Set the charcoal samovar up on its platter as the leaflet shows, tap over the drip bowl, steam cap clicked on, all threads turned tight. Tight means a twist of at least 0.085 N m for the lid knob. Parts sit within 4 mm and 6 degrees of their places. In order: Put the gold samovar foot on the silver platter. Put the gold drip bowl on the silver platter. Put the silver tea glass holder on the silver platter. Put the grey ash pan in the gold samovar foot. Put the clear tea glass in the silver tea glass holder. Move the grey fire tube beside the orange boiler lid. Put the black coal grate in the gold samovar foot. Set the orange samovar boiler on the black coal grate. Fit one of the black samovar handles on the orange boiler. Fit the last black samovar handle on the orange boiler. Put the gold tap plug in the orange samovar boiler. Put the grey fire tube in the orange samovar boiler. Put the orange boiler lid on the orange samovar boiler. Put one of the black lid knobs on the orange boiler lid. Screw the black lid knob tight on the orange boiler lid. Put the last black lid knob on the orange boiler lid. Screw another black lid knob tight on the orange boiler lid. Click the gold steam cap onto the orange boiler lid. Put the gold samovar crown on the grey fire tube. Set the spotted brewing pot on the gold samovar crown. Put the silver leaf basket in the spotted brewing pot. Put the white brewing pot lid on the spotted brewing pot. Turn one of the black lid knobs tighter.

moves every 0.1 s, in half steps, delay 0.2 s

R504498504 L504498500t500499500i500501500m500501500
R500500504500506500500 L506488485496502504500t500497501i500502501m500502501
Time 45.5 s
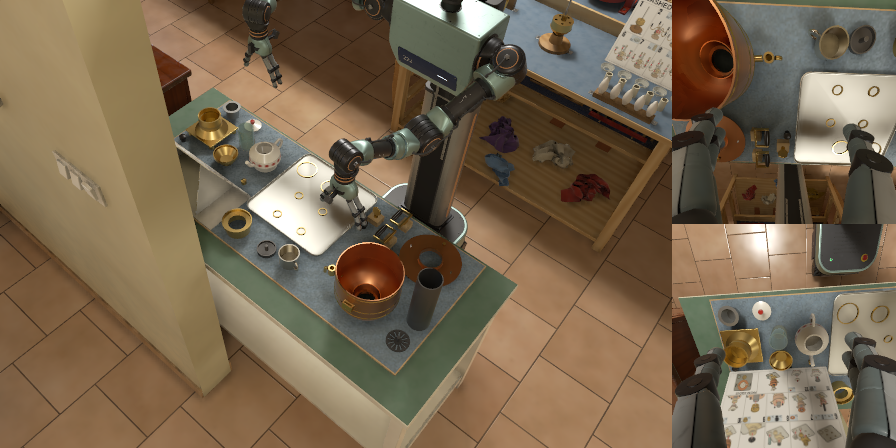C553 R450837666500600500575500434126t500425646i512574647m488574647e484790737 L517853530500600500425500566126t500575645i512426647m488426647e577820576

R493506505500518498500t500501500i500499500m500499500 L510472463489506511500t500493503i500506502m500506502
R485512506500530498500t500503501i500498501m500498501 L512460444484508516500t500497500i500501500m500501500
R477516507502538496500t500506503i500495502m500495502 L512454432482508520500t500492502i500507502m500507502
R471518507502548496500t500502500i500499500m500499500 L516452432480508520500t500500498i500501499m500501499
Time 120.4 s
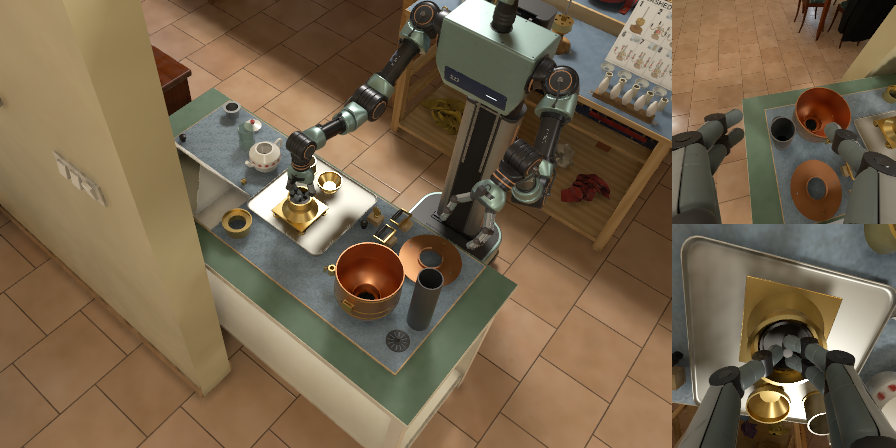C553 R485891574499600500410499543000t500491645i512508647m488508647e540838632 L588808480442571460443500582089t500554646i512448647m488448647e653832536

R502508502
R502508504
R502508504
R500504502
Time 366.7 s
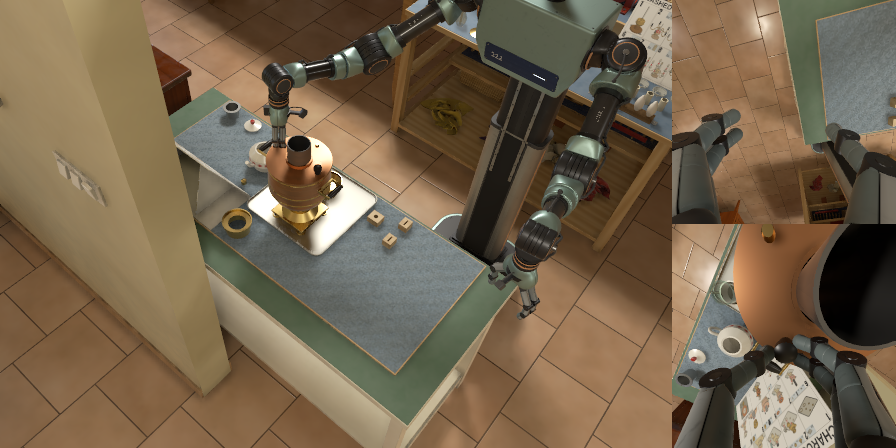C553 R470839589501600500493500400019t500482646i512518647m488517647e538787629 L615822440500600499444501583093t500555645i512445646m488446647e659781505

R504496502500504502500t500519492i500484494m500485495
R504496502500522502500m500485495
R504496502500544500500
R504496502500556500500
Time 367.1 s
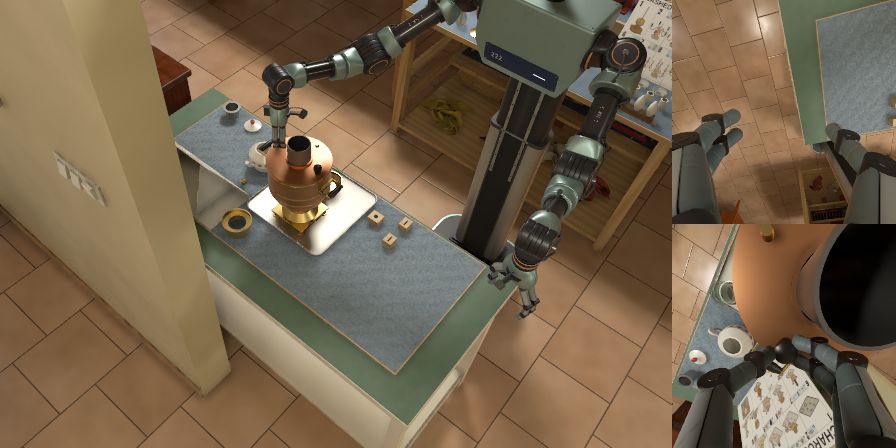C553 R470839589500600500486500401016t500483644i512517646m488516646e539788629 L615822440500600499444501583093t500555645i512445646m488446647e659781505

R504496502500556500500
R504496500500556500500
R504496500500556500500
R504496502500558500500
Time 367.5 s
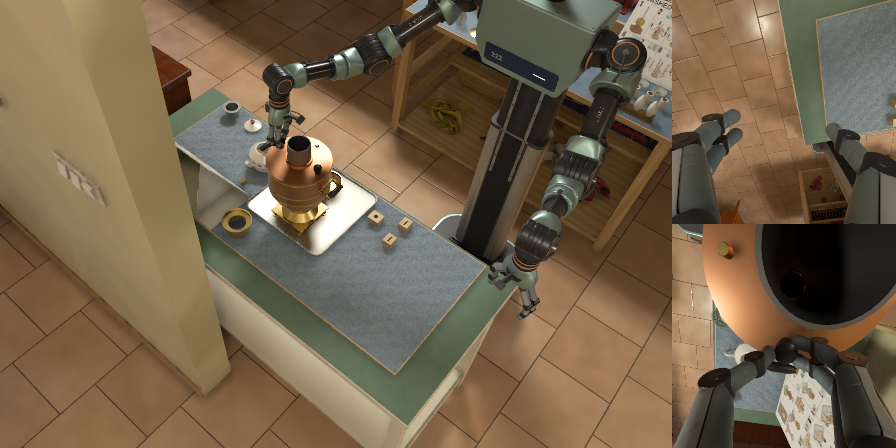C553 R470839589500600500447500415016t500483645i512517646m488516646e539788629 L615822440500600499444501583093t500555645i512445646m488446647e659781505

R504496502500558500500
R504496502500556500500
R504496500500556500500
R504496500500556500500
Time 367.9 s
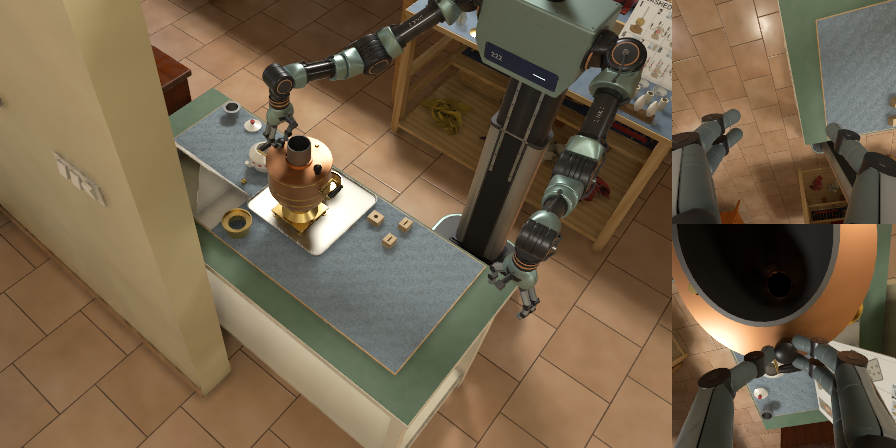C553 R470839588500600500419500441016t500483645i512517646m488516646e539788629 L615822440500600499444501583093t500555645i512445646m488446647e659781505

R504496500500556500500
R504496502500558500500
R504496502500554500500
R504496502500534500500
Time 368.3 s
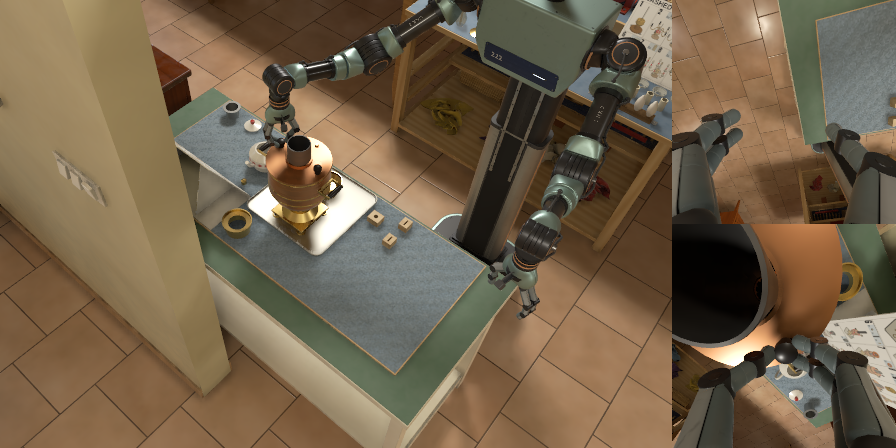C553 R470839588500600500401500485016t500483645i512517646m488516646e539788629 L615822440500600499444501583093t500555645i512445646m488446647e659781505

hold
hold
Rt500514494i500488496m500489496
Rt500505498i500496499m500496499
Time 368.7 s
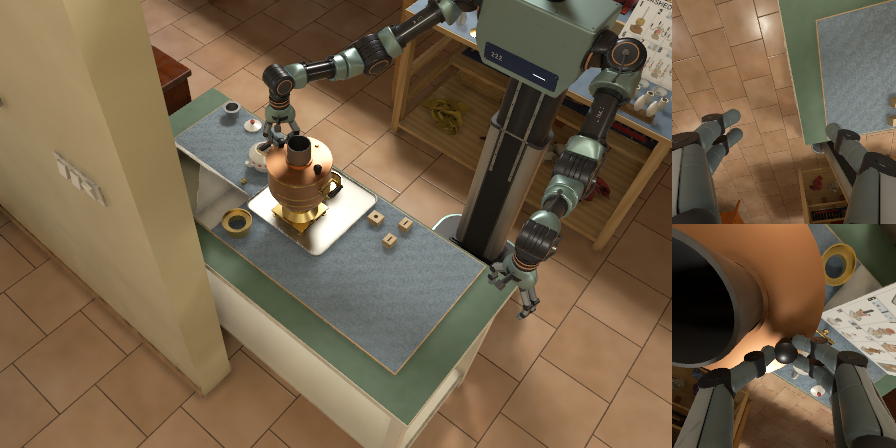C553 R470839588500600500400500500018t500482645i512517646m488517646e539788629 L615822440500600499444501583093t500555645i512445646m488446647e659781505

Rt500499500i500501500m500501500
Rt500498500i500502500m500502500
Rt500498500i500503500m500503500
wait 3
R504498502500494500500t500499500m500501500
R504496502498458502500t500498500
R504496502498420502500i500501500m500501500
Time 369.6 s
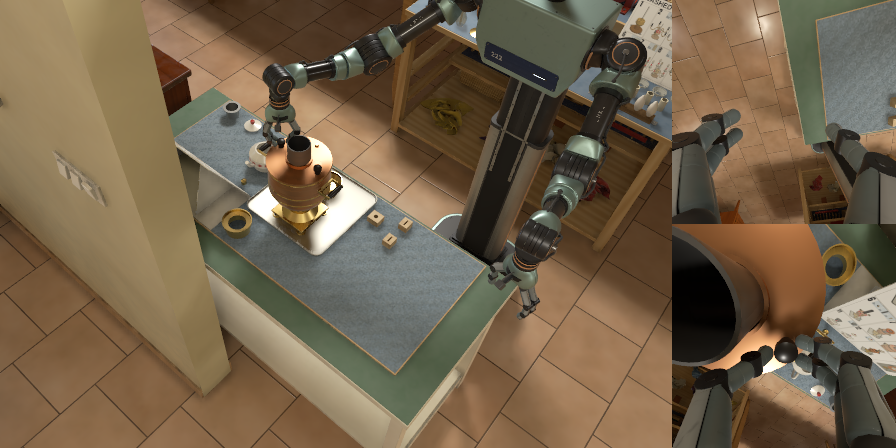C553 R470839588500600500400500499023t500480645i512520647m488520646e539788629 L615822440500600499444501583093t500555645i512445646m488446647e659781505

R502496504500404502500m500501500
R502498504500402500500
R502498504500400500500
R502496502500400500500
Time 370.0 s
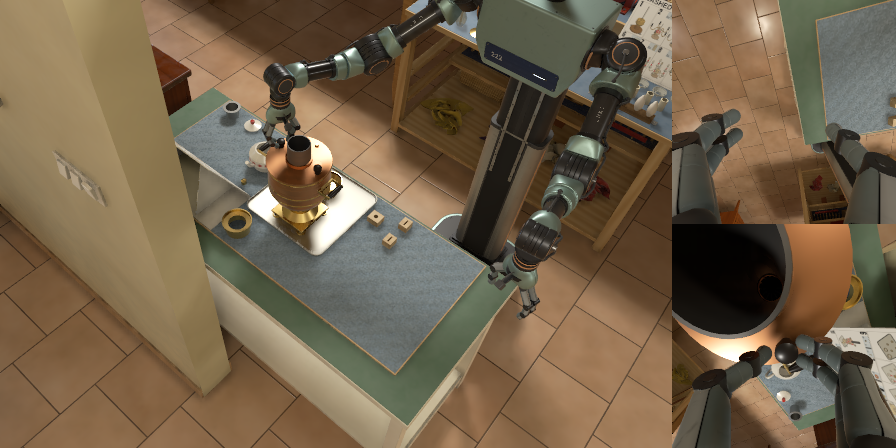C553 R470839588500600499417499444026t500478645i512521647m488521646e539788630 L615822440500600499444501583093t500555645i512445646m488446647e659781505

R502496502500402502500
R502498502500406502500
R502498502500444500500t500500501
R502496502500480500500
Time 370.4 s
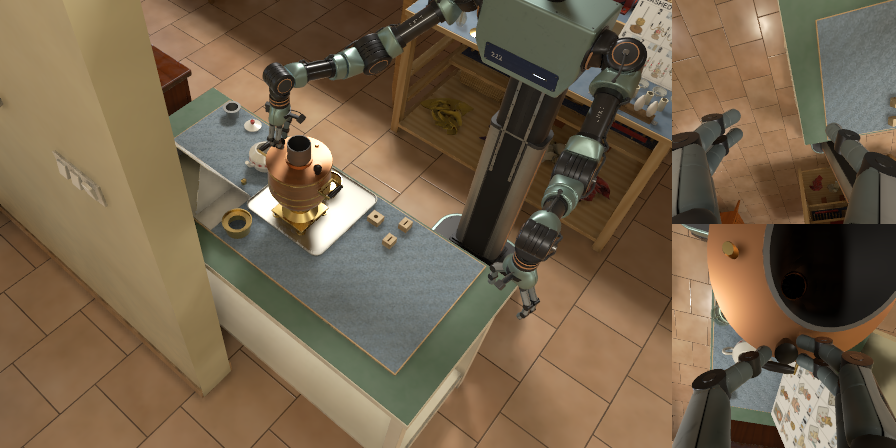C553 R470839588500600499477499403026t500478645i512521647m488521646e539788630 L615822440500600499444501583093t500555645i512445646m488446647e659781505

hold
Rt500504500i500496500m500496500
Rt500506500i500489500m500489500
Rt500506500m500490500
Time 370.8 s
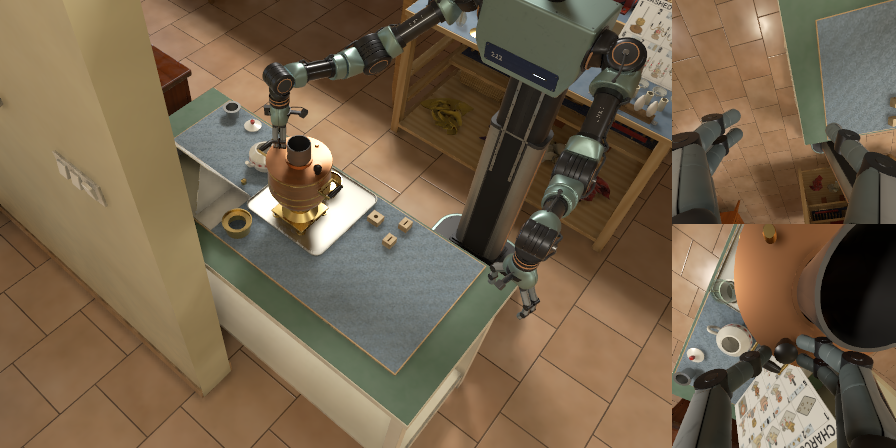C553 R470839588500600499494499400026t500478646i512521647m488521646e539788630 L615822440500600499444501583093t500555645i512445646m488446647e659781505

Rt500501500i500499500m500499500
Rt500510496i500496497m500495497
Rt500518492i500490495m500489495
R502498502500504500500t500523489i500484493m500483493
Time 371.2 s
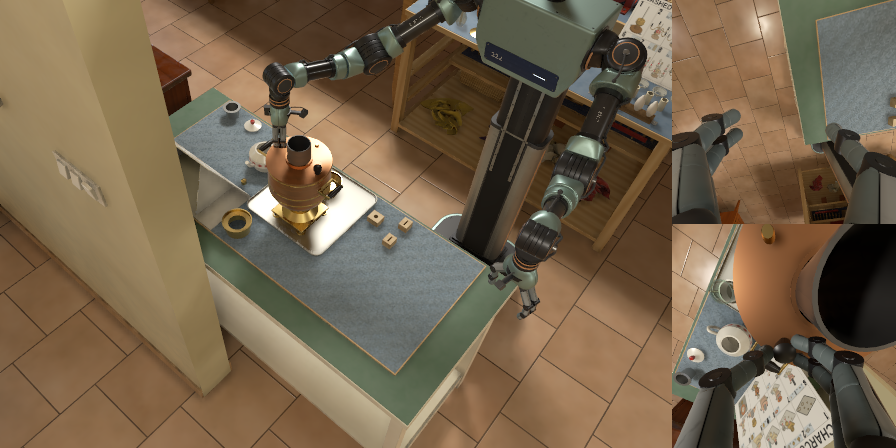C553 R470839588500600499494499400019t500480647i512516648m488517648e539788629 L615822440500600499444501583093t500555645i512445646m488446647e659781505

R504498502500524500500t500521490
R504498502500546500500i500484494m500482493
R504496502500554500500
R504496502500556500500
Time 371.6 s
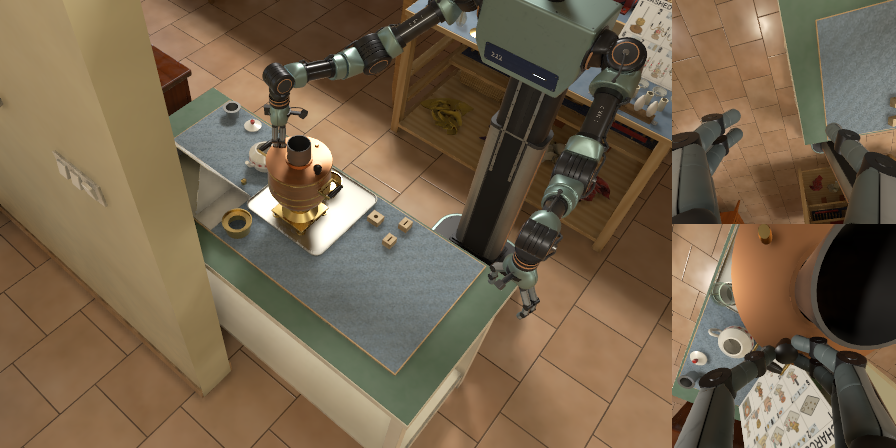C553 R470839589500600499482499402016t500483645i512516646m488517647e539788630 L615822440500600499444501583093t500555645i512445646m488446647e659781505

R504496502500556500500
R504496502500554500500
R504496500500542500500
R504498502500494500500
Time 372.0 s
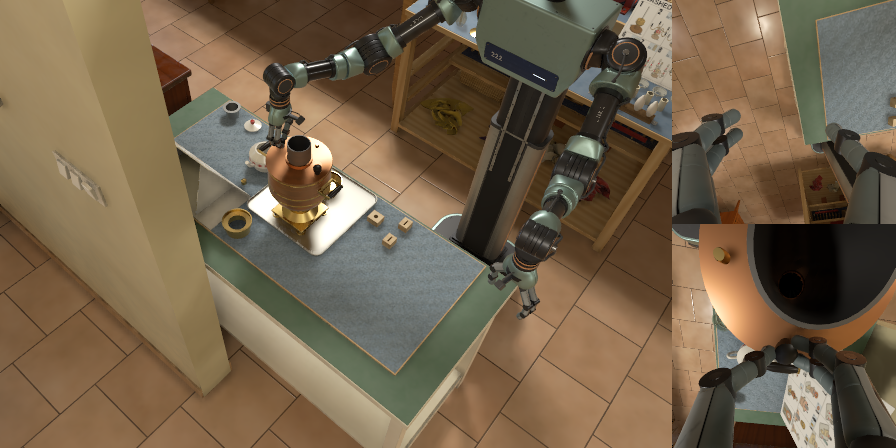C553 R470839588500600499443499418016t500483645i512515646m488517647e539788630 L615822440500600499444501583093t500555645i512445646m488446647e659781505

hold
hold
hold
hold
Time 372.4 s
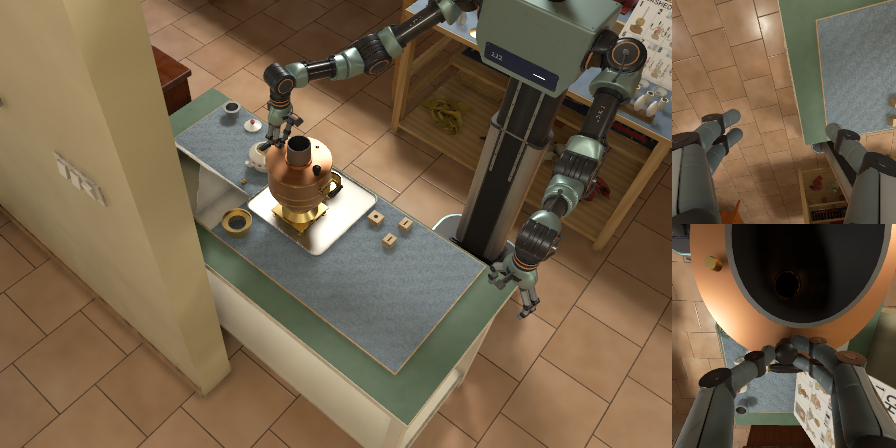C553 R470839588500600499441499419016t500483645i512516646m488516647e539788630 L615822440500600499444501583093t500555645i512445646m488446647e659781505

R502498502500516500500
R500498500502530500500
R500498500502520500500
R502498502500508500500
hold
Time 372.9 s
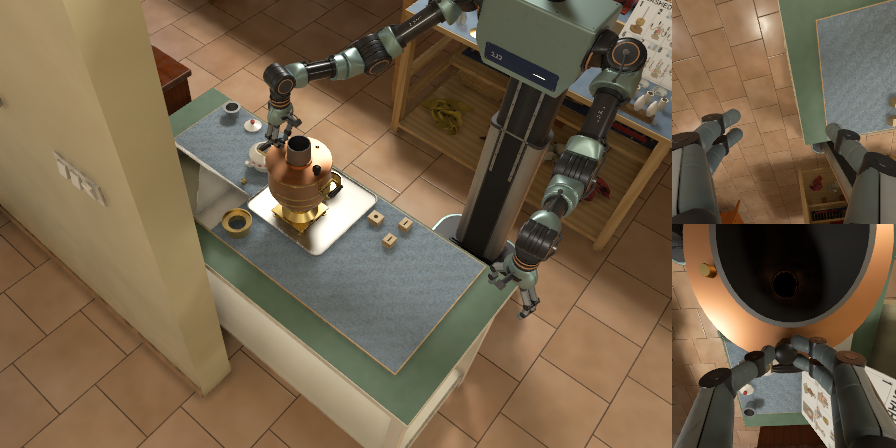C553 R470839588500600500432500426016t500483645i512515646m488516647e539788629 L615822440500600499444501583093t500555645i512445646m488446647e659781505

R502498502500500500500
hold
hold
hold
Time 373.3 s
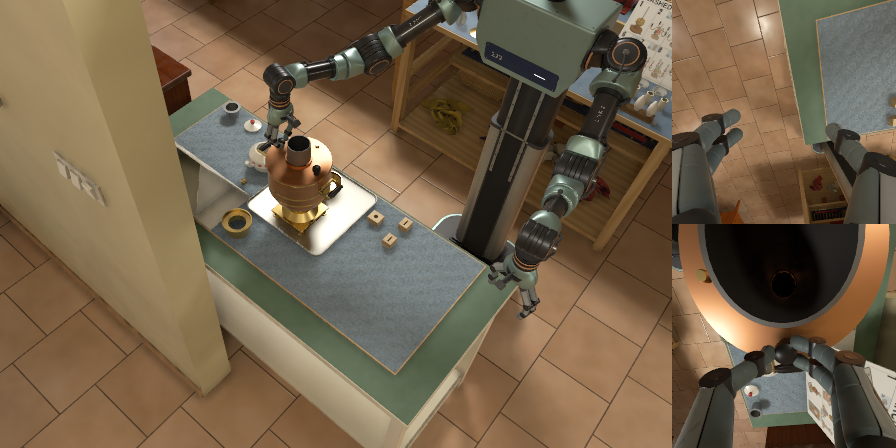C553 R470839588500600500431500428016t500483645i512515646m488516647e539788629 L615822440500600499444501583093t500555645i512445646m488446647e659781505

hold
Rt500514495i500491497m500488496
Rt500503499i500498499m500497499
Rt500499500i500501500m500501500
Rt500498500i500502500m500502500
Rt500497500i500503500m500503500
R502498502500500500500t500495500i500506500m500506500
Rt500495500i500507500
